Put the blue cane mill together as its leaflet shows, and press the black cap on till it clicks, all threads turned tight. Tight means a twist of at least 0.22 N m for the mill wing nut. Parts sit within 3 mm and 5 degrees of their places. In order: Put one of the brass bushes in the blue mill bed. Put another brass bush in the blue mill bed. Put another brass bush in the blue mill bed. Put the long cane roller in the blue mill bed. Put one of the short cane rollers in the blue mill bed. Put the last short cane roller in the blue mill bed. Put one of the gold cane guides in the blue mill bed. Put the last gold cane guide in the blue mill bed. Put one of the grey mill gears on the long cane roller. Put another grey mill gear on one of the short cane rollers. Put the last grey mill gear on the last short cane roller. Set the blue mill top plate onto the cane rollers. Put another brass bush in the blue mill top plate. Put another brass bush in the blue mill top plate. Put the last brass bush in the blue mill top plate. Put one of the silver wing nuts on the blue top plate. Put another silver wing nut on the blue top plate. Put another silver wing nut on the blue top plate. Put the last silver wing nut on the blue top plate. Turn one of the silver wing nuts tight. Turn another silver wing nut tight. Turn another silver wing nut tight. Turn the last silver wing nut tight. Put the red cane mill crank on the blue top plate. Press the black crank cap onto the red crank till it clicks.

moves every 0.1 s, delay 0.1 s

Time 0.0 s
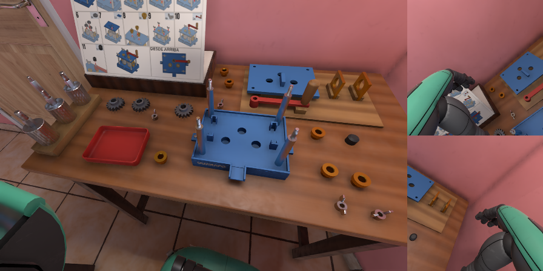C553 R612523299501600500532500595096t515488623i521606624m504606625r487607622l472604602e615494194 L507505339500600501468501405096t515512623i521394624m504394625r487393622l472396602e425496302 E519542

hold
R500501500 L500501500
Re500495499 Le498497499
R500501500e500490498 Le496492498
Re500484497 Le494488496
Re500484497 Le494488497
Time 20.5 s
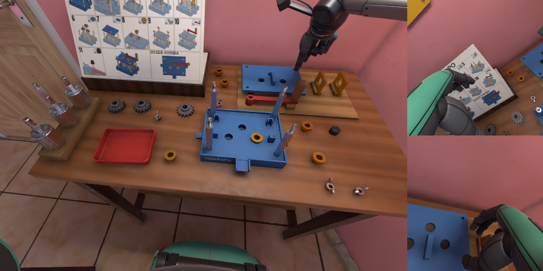C555 R576581376501600503555497583043t515518624i524576625m506576626r490540566l479539560e602518275 L484515344499600501489500401096t515512623i521394624m504394625r487393622l472396602e413500290 E506546

B487544559
B489537549
B492527535
B496514519
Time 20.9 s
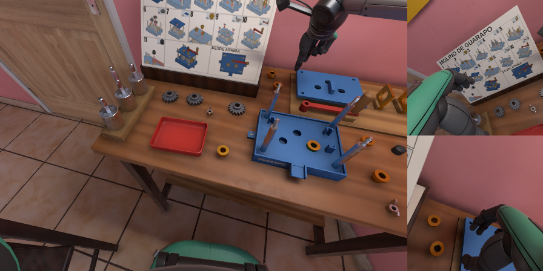C555 R576580376502600503556497583043t515518624i524576625m506576626r490540566l479539560e601518277 L484515344500600501489501401096t515512623i521394624m504394625r487393622l472396602e412500289 E506546

hold
hold
hold
R499499500
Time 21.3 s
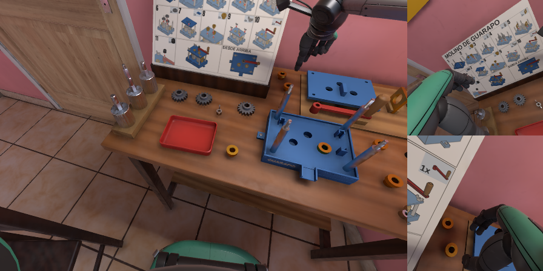C555 R576581376501600503556497583043t515518624i524576625m506576626r490540566l479539560e597518277 L484515344499600501488501401096t515512623i521394624m504394625r487393622l472396602e408500288 E506546

hold
hold
hold
hold
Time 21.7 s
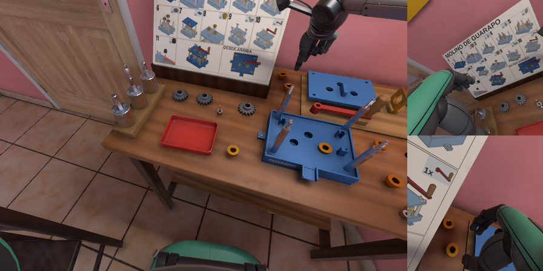C555 R576580376502600503556497583043t515518624i524576625m506576626r490540566l479539560e598518278 L484515344500600501489501401096t515512623i521394624m504394625r487393622l472396602e409500288 E506546

hold
hold
R498509500
R498520501
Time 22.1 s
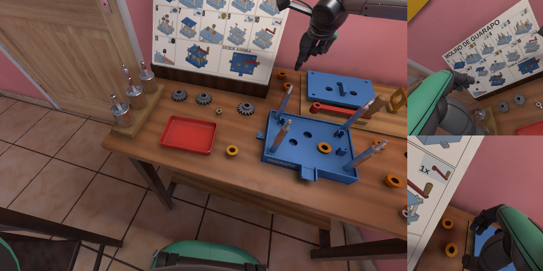C555 R576581376501600503556497583043t515518624i524576625m506576626r490540566l479539560e597518277 L484515344499600501489501401096t515512623i521394624m504394625r487393622l472396602e409500288 E506546

R498528502500499500500
R497527503
R497524502
R498519500
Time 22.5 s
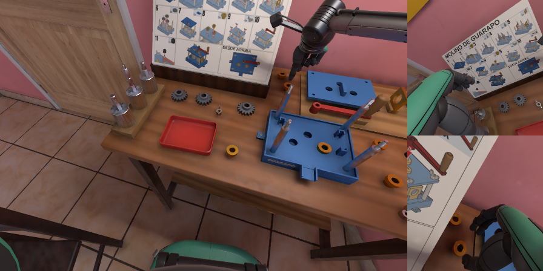C555 R575590377501600502555497584043t515518624i524576625m506576626r490540566l479539560e596523279 L484515344499600501489501401096t515512623i521394624m504394625r487393622l472396602e409500288 E506546

R500511499
hold
hold
hold
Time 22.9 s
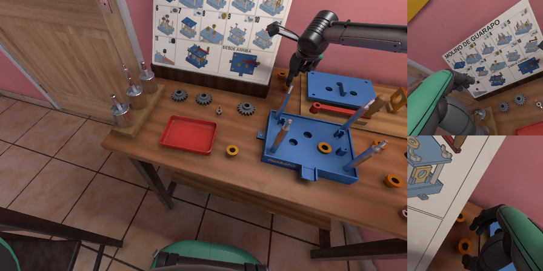C555 R574595377501600503555497584043t515518624i524576625m506576626r490540566l479539560e595525280 L484515344499600501489501401096t515512623i521394624m504394625r487393622l472396602e409500288 E506546

hold
hold
hold
R499499500
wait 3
R501508499
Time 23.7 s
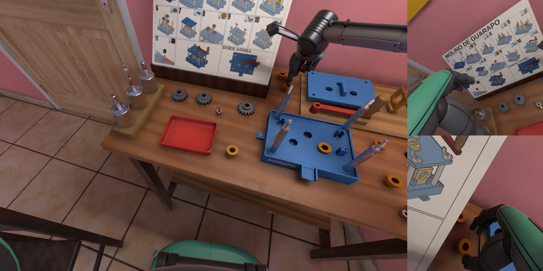C555 R574595377501600503555497584043t515518624i524576625m506576626r490540566l479539560e595525280 L484515344499600501489501401096t515512623i521394624m504394625r487393622l472396602e409500288 E506546

R502516498e499503501
R502519498
R501514500t500503500i500497500m500496499
R500509500t500505500i500495500m500494499
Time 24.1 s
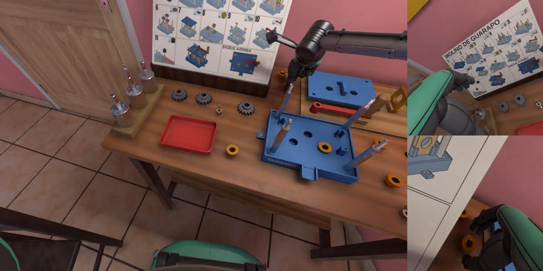C555 R575601377501600503555497584043t515518624i524576625m506575626r490540566l479539560e595526280 L484515344499600501489501401096t515512623i521394624m504394625r487393622l472396602e409500288 E506546

R500505499i500495500
Rt500504500i500495500m500495500
Rt500504500i500495500m500496500
Rt500504500i500495500m500496500
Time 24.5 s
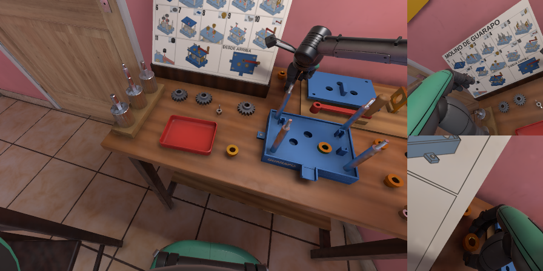C555 R575603377501600503555497584032t515522624i524570625m506569625r490540566l479539560e595528280 L484515344499600501489501401096t515512623i521394624m504394625r487393622l472396602e409500288 E506546

Rt500504500i500495500m500495500
Rt501500500i500499500m500501500
Rt501506499i499497499m500498499r500500499l500500499
Rt501513497i499494498m500495498r500500497l500500497
Rt501518495i499492497m500492497l501500497
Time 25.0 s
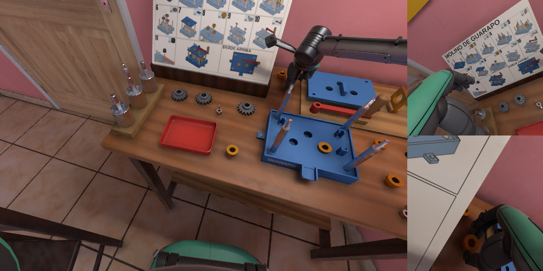C555 R575603377501600503555497584027t515524624i524566626m506567625r490540566l479539559e595528280 L484515344499600501489501401096t515512623i521394624m504394625r487393622l472396602e409500288 E506546

R499498500r500500497
R499489499500499500500i499491498m500492498r500500497l501501498
R499478497r500500497l500500498
R498466490500496500500r500500497l500500498
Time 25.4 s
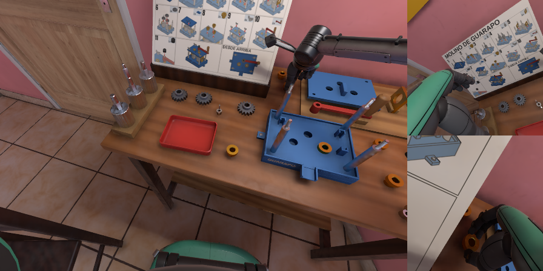C555 R575602376501600503554497584024t515527624i524566625m506566625r490540562l479540556e595527280 L484515344499600501489501401096t515512623i521394624m504394625r487393622l472396602e409500288 E506546

R496460480500491499500m499492497r500500497l500500498e521478482
R494458469500487500500e528477474
R492460461500485500500r500501498l500501498e531481468
R491465455500484500500e532485463
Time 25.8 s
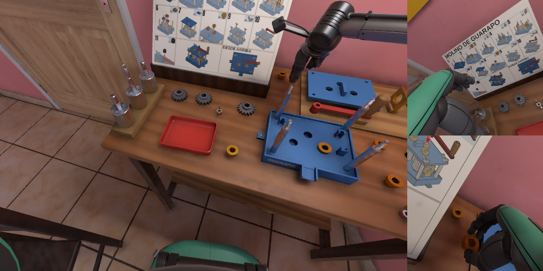C555 R573587370502600503545496589024t515527624i524565626m506566625r490540559l479540553e603520273 L484515344500600501489501401096t515512623i521394624m504394625r487393622l472396602e409500288 E506546

R490469452499483500500e530490462
R489474449499482500500r499501499l500501499e528495460
R488477447499482500500e525499459
R488480446499482500500e522502458
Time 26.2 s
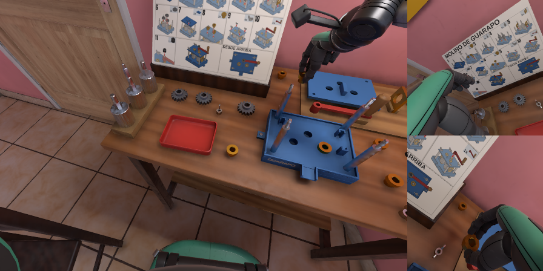C555 R569574351501600504523496597024t515527624i524565626m506566625r490541557l478541552e615515258 L484515344499600500489500401096t515512623i521394624m504394625r487393622l472396602e409500288 E506546

R488487444499481500500r500501499e520508458
R488494445499480500500e518513457
R488500448499480500500e515514458
R490517457499483500500
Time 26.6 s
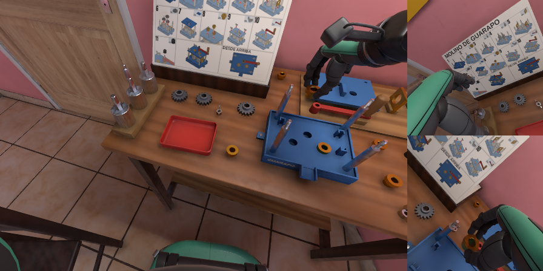C555 R564569329501600504497496600024t515527624i524565626m506566625r490542556l478542551e624518240 L484515344499600501489501401096t515512623i521394624m504394625r487393622l472396602e409500288 E506546

R493533469499488501500
R496544484499493501500
R499547495
R500541500
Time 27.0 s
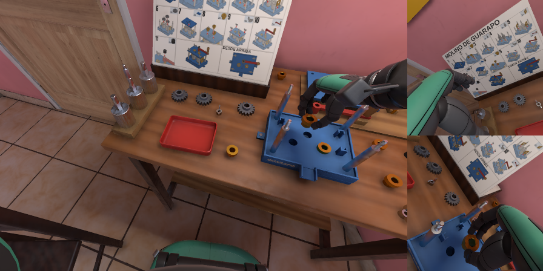C555 R561580316499600504480496598024t515527624i524565626m506566625r490542556l478542551e627525230 L484515344499600501489501401096t515512623i521394624m504394625r487393622l472396602e409500288 E506546

R500532499
R499517499
hold
hold
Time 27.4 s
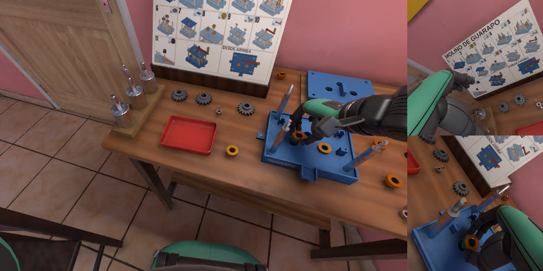C555 R561594315499600503479497598024t515527624i524565626m506566625r490542556l478542551e627527232 L484515344499600501489501401096t515512623i521394624m504394625r487393622l472396602e409500288 E506546

hold
R500503501
R500506501
R500508501
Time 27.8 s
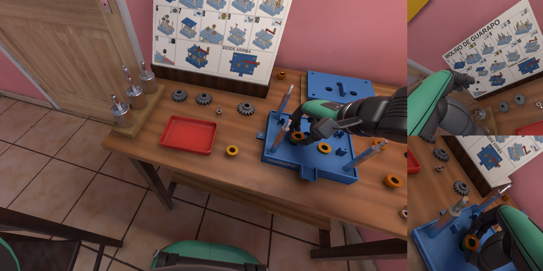C555 R561594316499600503479497598024t515527624i524565626m506566625r490542556l478542551e627527232 L484515344499600501489501401096t515512623i521394624m504394625r487393622l472396602e409500288 E506546

R500508500
R500508500
R500507500
R500505500
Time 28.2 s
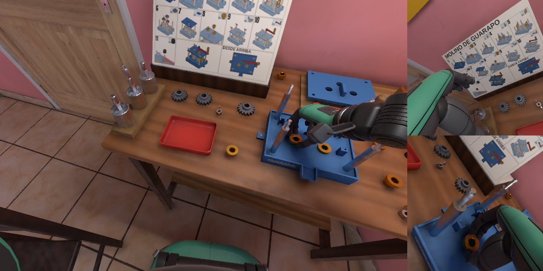C555 R561598316499600503479497598024t515527624i524565626m506566625r490542556l478542551e627528233 L484515344499600501489501401096t515512623i521394624m504394625r487393622l472396602e409500288 E506546

hold
hold
hold
Rt500508498i499495498m500496498
Rt500499500i500499500m500499500
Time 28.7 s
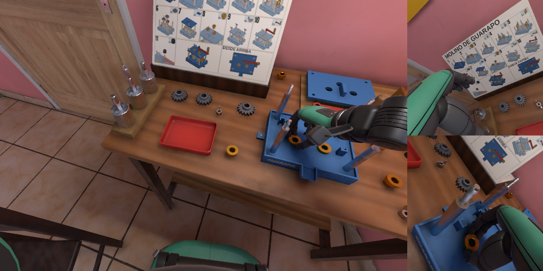C555 R561599316499600503479497598024t515527624i524565626m506566625r490542556l478542551e626528234 L484515344499600501489501401096t515512623i521394624m504394625r487393622l472396602e409500288 E506546

Ri500501500m500501500
Rt500499500i500502500m500502500
Rt500499500i500503500m500503500
Rt500498500i500503500m500503500
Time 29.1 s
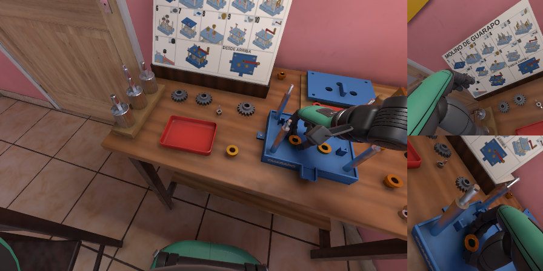C555 R561599316499600503479497598028t515524624i524567626m506567625r490542556l478542551e626528234 L484515344499600501489501401096t515512623i521394624m504394625r487393622l472396602e409500288 E506546

Rt500495500i500507500m500506500r500500503l500499501
Rt500496500i499505500r500499504l501498505
Rr500497504l500499504
Rr500499505l500499503
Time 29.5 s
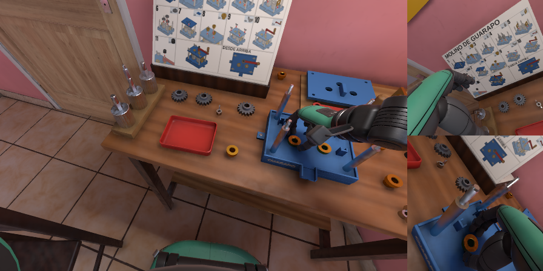C555 R561599316499600503479497598038t515520624i524573626m506573625r490542559l478540553e626528234 L484515344499600501489501401096t515512623i521394624m504394625r487393622l472396602e409500288 E506546

R500494500t500498500i500502500m501502500r500500504l500500502
R500484500r500501503
R500472499r500500502l501500502e501493494
R500463499m500501500r500500502e501489494
